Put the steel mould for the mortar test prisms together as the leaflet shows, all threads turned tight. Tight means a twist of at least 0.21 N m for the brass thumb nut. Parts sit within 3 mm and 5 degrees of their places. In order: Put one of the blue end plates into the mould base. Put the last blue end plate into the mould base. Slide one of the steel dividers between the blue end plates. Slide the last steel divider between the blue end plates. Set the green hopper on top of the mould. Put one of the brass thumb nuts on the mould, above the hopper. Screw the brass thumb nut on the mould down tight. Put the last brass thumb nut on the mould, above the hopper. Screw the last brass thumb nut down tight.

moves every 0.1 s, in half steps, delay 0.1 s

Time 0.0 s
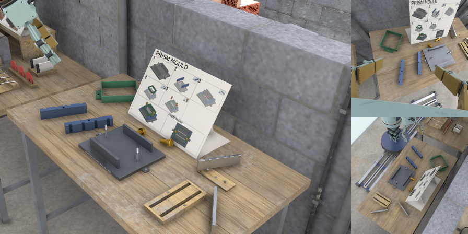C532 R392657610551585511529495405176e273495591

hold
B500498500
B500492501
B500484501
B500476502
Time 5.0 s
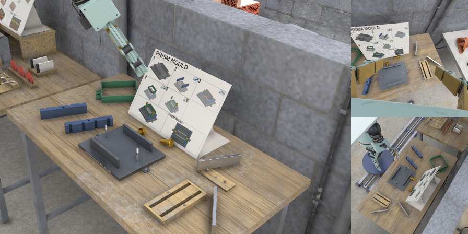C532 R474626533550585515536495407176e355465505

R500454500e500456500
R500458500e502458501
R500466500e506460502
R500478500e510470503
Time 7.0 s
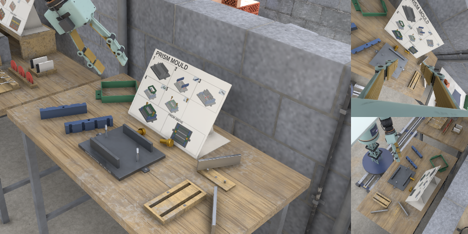C532 R450640559555583510582449476080e364460531

R450556555462438486500
R449556557462438486500
R449556557462438486500
R451558553462440486500
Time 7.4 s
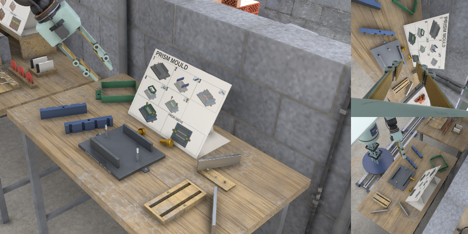C532 R439652571559580512575440529050e369469547

R455564552462440486500
R458570549462440486500
R458576547463440484500
R462580540463440482500
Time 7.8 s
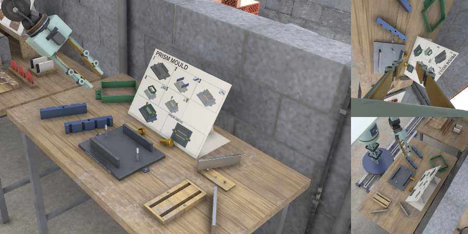C532 R429665582562577516545448573050e374482566

R467586537462442481500
R475590531463444482500
R479590523465448482500
R486590515468452481500
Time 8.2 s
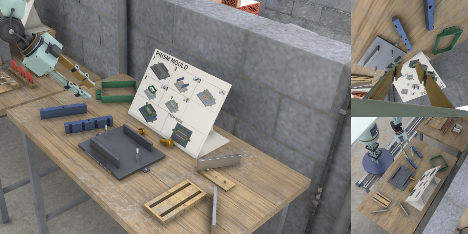C532 R422683590564574522502470595050e383504586

R491590512468454481500
R494582507474462483500
R498564501482474489500
R498542499491484494500
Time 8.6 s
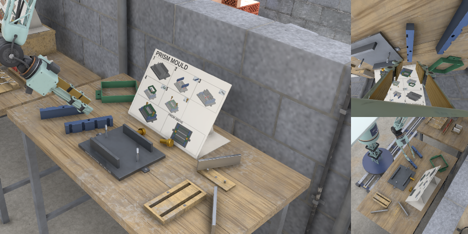C532 R420702592566570526468495595050e391531599

R499520498497494497500
hold
hold
hold
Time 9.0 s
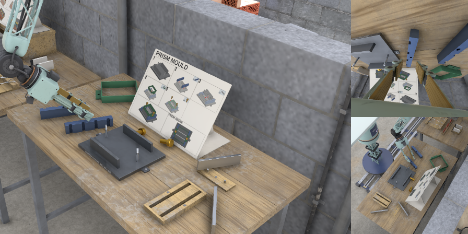C532 R419707592567569528462500592050e395540601

R506518502
R510534503
R510544503500502500500
R502544501
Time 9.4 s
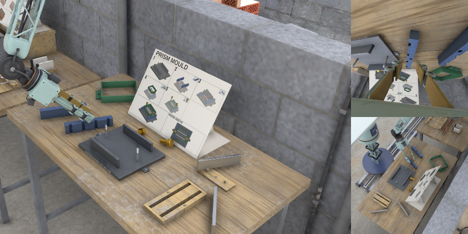C532 R421711593567569528462500592050e396543602

R498538499
R500530500
R500516500
hold
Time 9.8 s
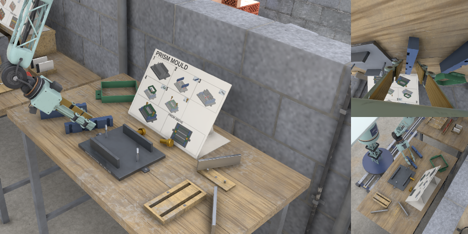C532 R421719593567569527463500593050e398552604

hold
R501498498499500502460
R500498500500500500460
R500500500500500500460
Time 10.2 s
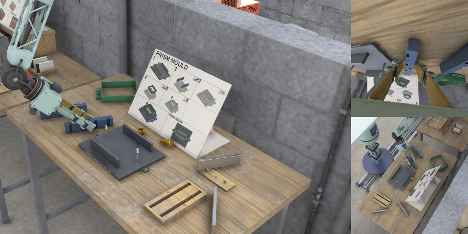C532 R421719593567569527463500593049e398553604

R500502500500500500462
R500500500
hold
hold
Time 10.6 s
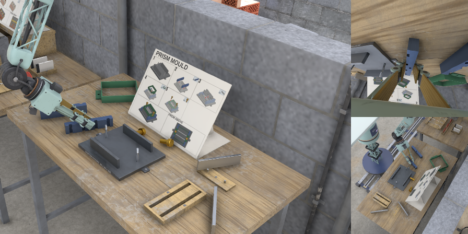C532 R421719593567569527463500593024e398553604

hold
R500478500499496502500
R501450498499492502500
R508418494501482504500
R512394485503472505500
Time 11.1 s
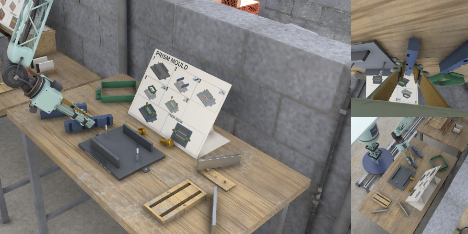C532 R421716593565570528460500592024e399548602

R529400470504470501500
R538416458505472497500
R548440453503476495500
R555460449502478494500
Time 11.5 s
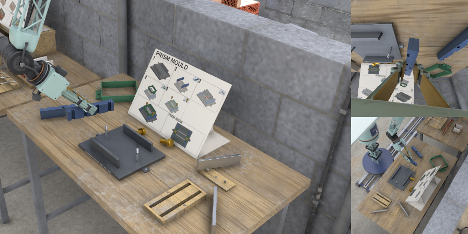C532 R426698587556572541443498582024e409525574

R556468445502480492500
R557484443502488492500
R552500444
R537516462
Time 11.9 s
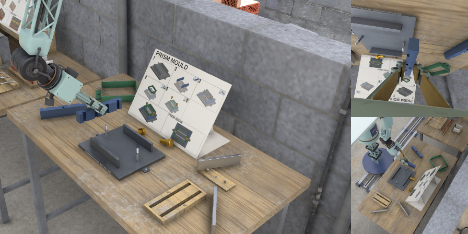C532 R437694577551571549431499573024e420519546

R517528482499504496500
R503518497
R498502499
hold
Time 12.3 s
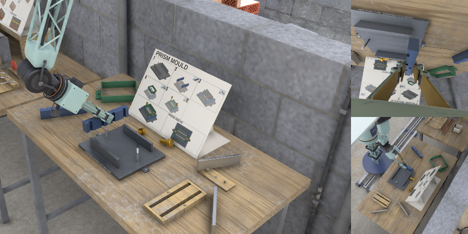C532 R442699572553569549432501573024e427527541

hold
hold
R498494499
hold
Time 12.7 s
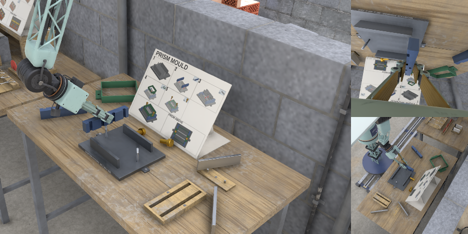C532 R442699572553570548432501574024e426526541

hold
hold
R498498499
R498504499
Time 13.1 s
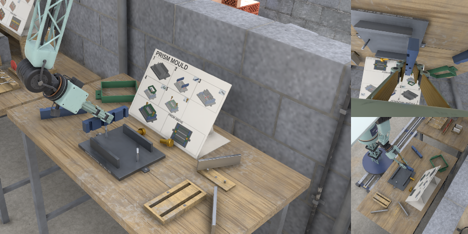C532 R442699572553570548432501574024e426526542

R498508499
R496508499
R496510499
R498512499
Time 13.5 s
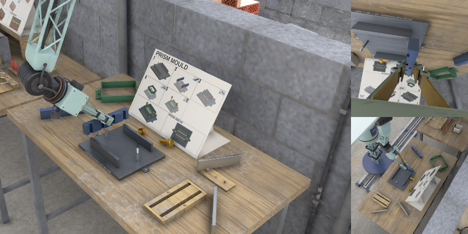C532 R442702572553569548432501574024e428529542

R498512499
R499508498
R499506498
R499504498
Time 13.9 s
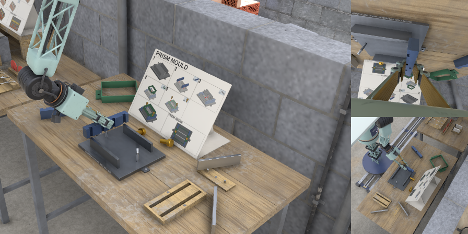C532 R442705572553569548432501574024e429533543

R501500498
hold
R496500499
R492502500
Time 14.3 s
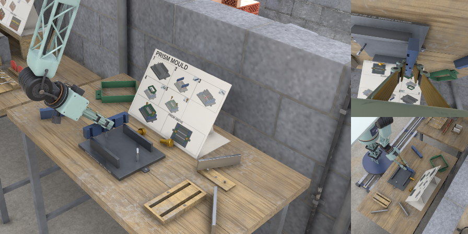C532 R442706572553569549432501573024e430534543

R493502502
R499500504
R501496498
R500496494
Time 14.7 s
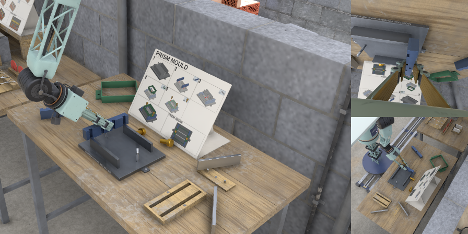C532 R442707572554570548433501574024e430536544

R499494496
R498494501
R499494502
hold
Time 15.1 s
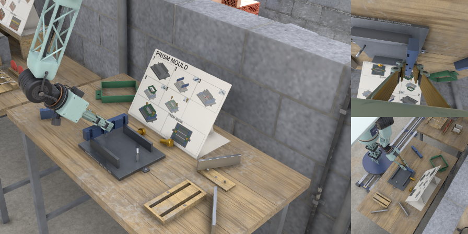C532 R442708572553570548432501574024e431536543

hold
hold
hold
R498514499
R496534501
